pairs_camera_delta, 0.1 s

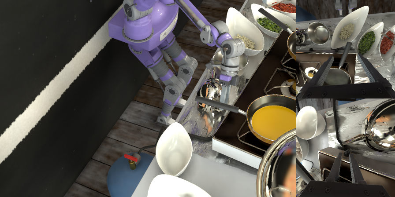R 301 28 1514, -7 92 39, 54 -29 79, 23. L 527 -458 1667, 11 69 72, 45 -68 58, 80. Camera 2022, -11 -69 -72

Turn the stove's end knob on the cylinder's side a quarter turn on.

R: position x=-2 y=+21 z=+8 | L: position x=+0 y=+0 z=+0
